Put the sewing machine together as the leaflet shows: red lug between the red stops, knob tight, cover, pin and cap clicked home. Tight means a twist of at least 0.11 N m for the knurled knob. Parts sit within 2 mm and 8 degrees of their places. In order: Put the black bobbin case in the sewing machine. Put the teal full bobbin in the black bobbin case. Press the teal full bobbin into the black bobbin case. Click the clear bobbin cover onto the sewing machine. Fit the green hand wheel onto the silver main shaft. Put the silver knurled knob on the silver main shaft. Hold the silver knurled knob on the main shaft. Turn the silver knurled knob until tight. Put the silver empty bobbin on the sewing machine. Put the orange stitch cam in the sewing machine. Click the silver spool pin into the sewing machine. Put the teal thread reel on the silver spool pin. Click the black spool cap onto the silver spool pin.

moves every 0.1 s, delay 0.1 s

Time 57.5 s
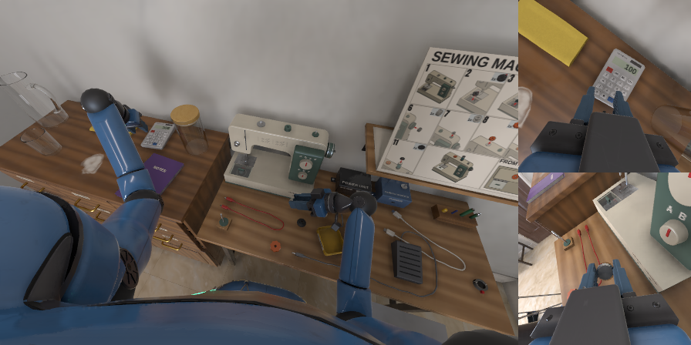C554 R528662336425557533553523582031e557653243 L378634398490587549598500519036e417626310

R545478524505501521500
R544477525505501522500
R544477527505501523500
R543477529506501523500
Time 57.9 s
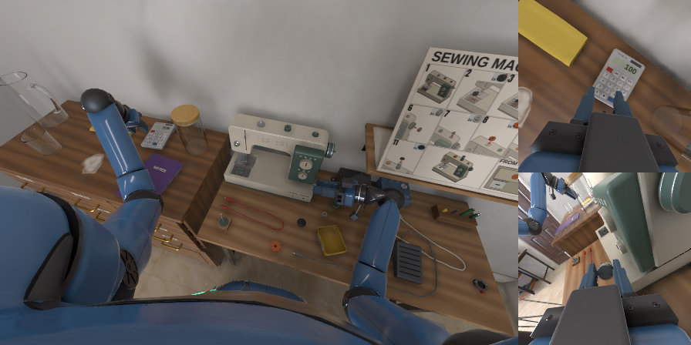C554 R550652348411524538544534583031e566650256 L378634398490587549598500519036e417626310

R542477530506502523500
R541477531505502523500
R538479529505502522500
R533481527505501519500
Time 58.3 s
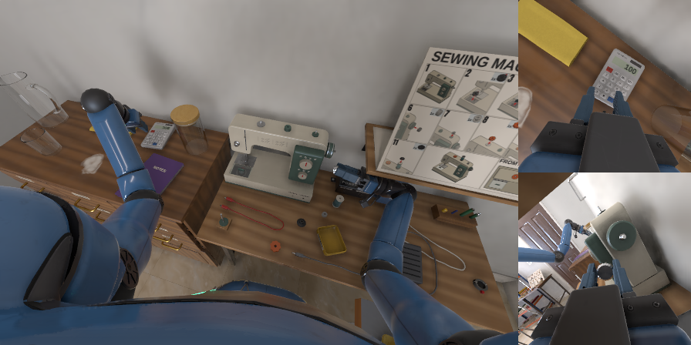C554 R569641361409488540532540586031e579641271 L378634398490587549598500519036e417626310

R520487523503501514500
R504493520501501508500
R496498513
hold
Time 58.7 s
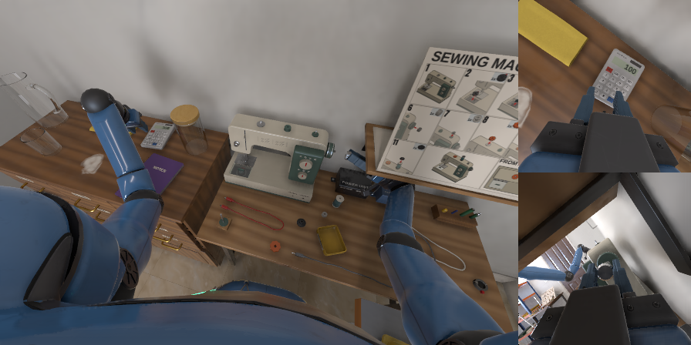C554 R578636371415466540524542587031e587629285 L378634398490587549598500519036e417626310

hold
hold
hold
R498500500
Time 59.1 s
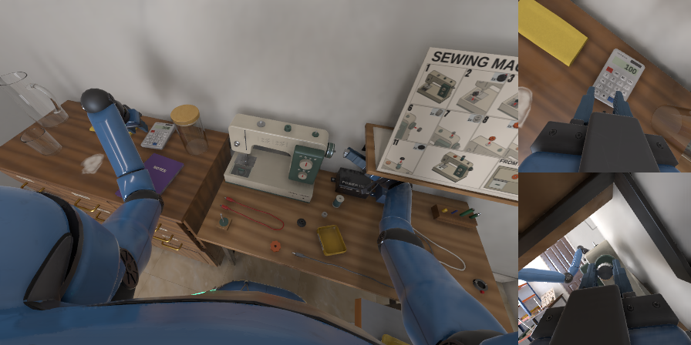C554 R578635373415466540524542587031e587629286 L378634398490587549598500519036e417626310

R496499501
R495499501
R495499501
R495500501
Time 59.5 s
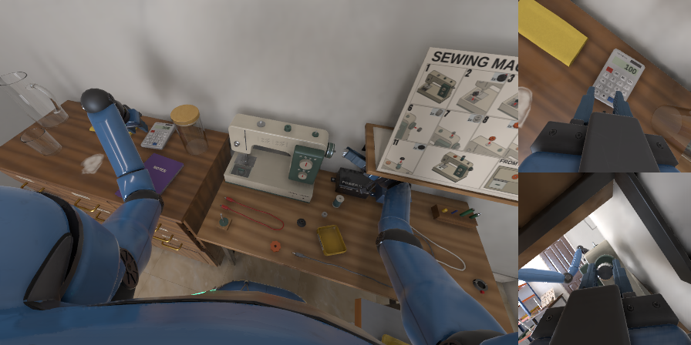C554 R576635373415466540524542587031e587629285 L379634398490587549598500519036e417626310

R494500501
R494499501
R495499501
R495500500
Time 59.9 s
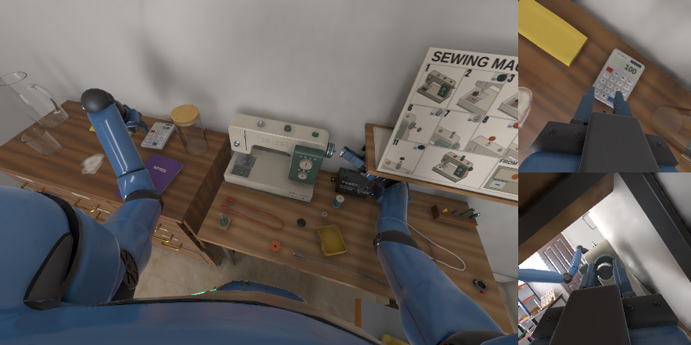C554 R574635374415466540524542587031e585630285 L378634398490587549598500519036e417626310

R494500500
R495499501
R495499501
R495500501
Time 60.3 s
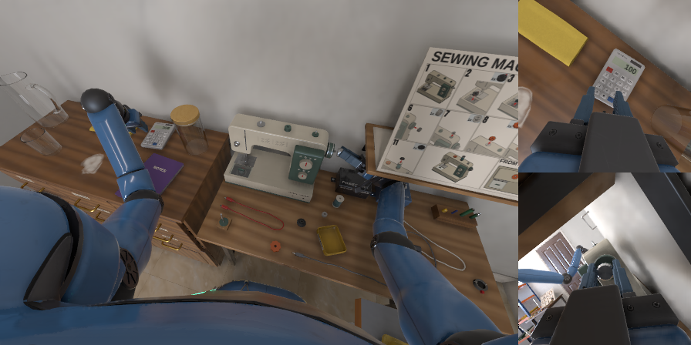C554 R572635374415466540524543587031e584631285 L378634398490587549598500519036e417626310

R495500501
R495499501
R494500501
R496500501
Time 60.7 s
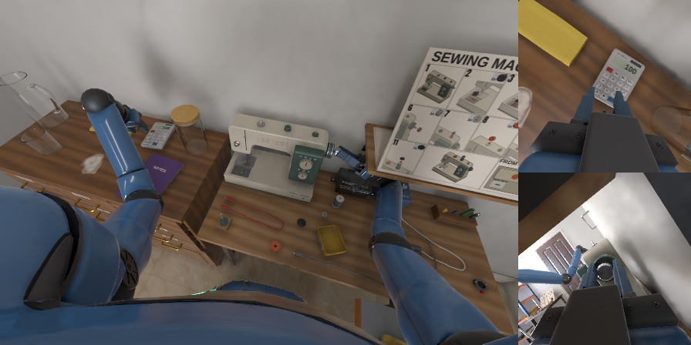C554 R570635375415466540524542587031e582632284 L378634398490587549598500519036e417626310

hold
hold
R499500500491500503500
R500501501480499506500
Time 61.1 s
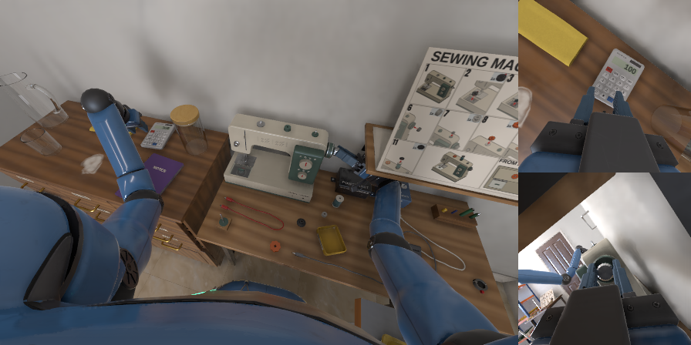C554 R569635375415466540524542587031e582632284 L378634398490586549598500519036e417626310

R500501501470499509500
R500502501464500511500
R500502501462500511500
R499503500461499512500
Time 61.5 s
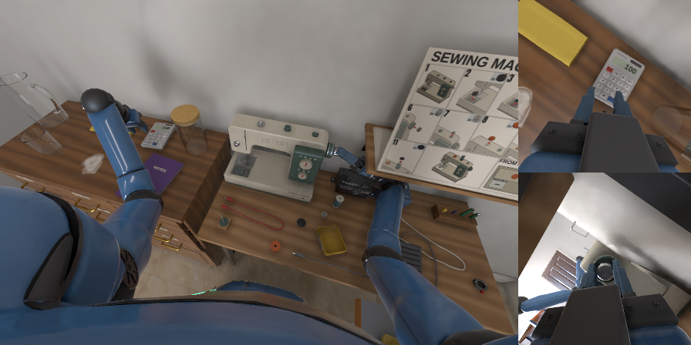C554 R569636376418476552517576562031e578639276 L378634398490586549598500519036e417626311

R499503500463499511500
R499503500465500510500
R499503499471500509500
R499502499479499507500
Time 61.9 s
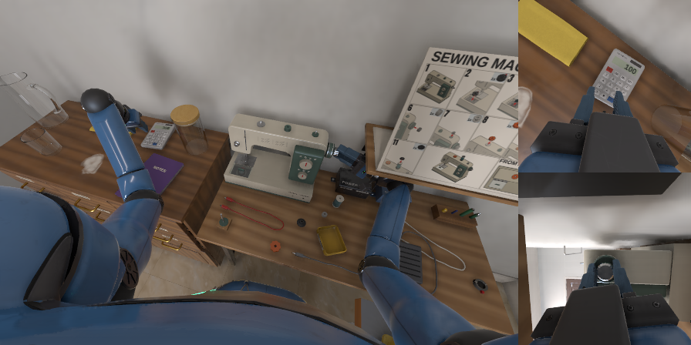C554 R569637376421495561503599512031e576642271 L378634398490587549598500519036e417626311

R501501498489499504500
R502501498
hold
R502501498
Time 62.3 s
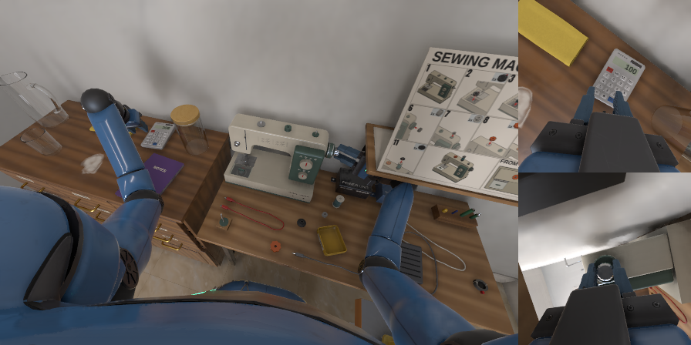C554 R569637376421503561497600492031e576642271 L379634398490587549598500519036e417626310

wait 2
R501500500500500500500
hold
R501500499
hold
R500500500
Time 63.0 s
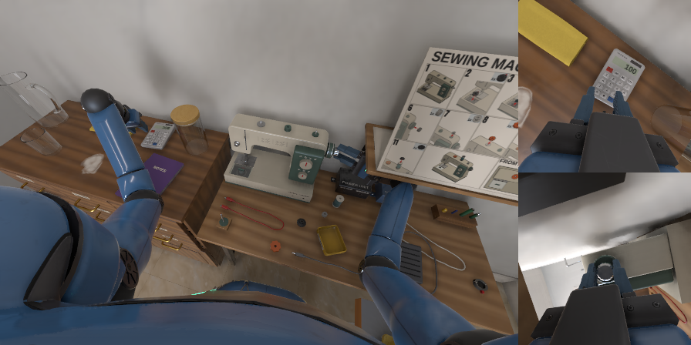C554 R569637376421503561497600492031e576642271 L379634398490587549598500519036e417626310

hold
hold
hold
R500500500500500500516
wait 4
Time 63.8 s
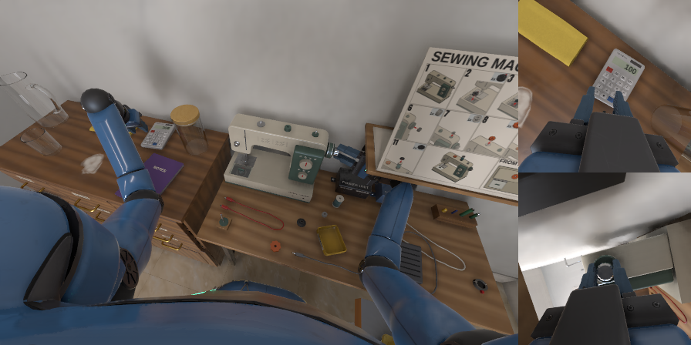C554 R569637376420503561497600492031e576642271 L378634398490587549598500519036e417626311

hold
R500499499502499499500
R500498499510497497500
R499498499520495494500
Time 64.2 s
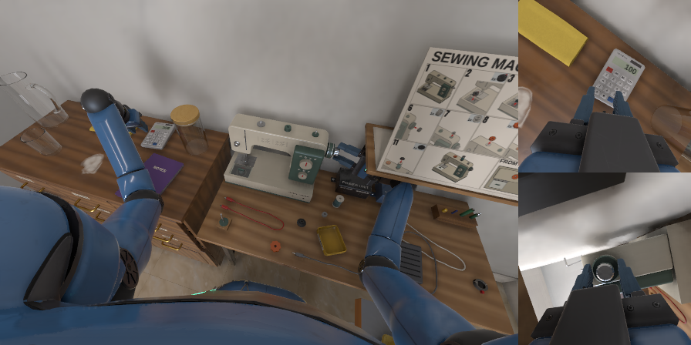C554 R569637376420503560497600492047e576642271 L378634398490587549598500519036e417626310

R498498498531492489500
R498498498541490485500
R498499498545490482500
R498499498546491480500
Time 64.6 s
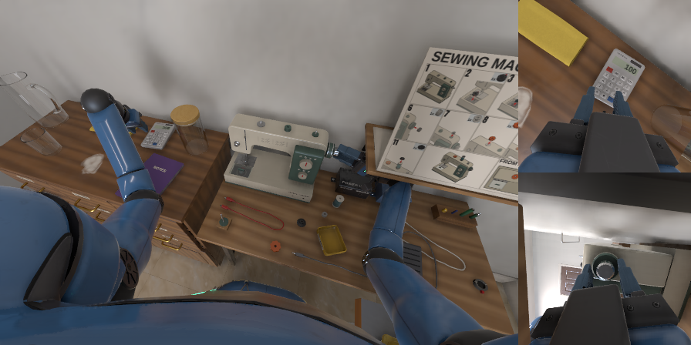C554 R568636375413490549510592537047e580638277 L379634398490587549598500519036e417626310

R498499498546493478500
R498500498546495478500
R498501498546497478500
R499501499546498478500
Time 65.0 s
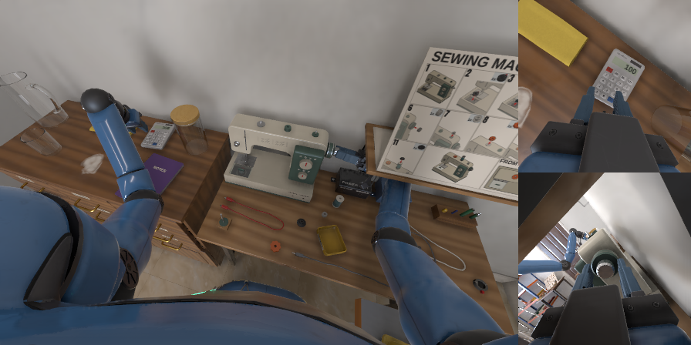C554 R568636374406489533524549584047e585628287 L378634398490587549598500519036e417626310

R499501500543500480500
R500500500539501484500
R500501499529501489500
R500500500518500493500
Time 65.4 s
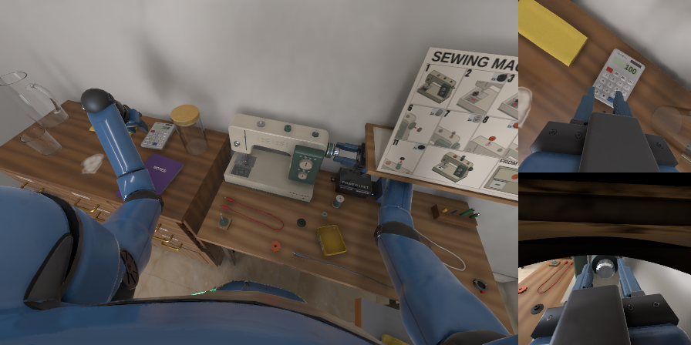C554 R567637374404498526526471592047e585626289 L378634398490587549598500519036e417626310

R500500500508500497500
hold
hold
R500499500
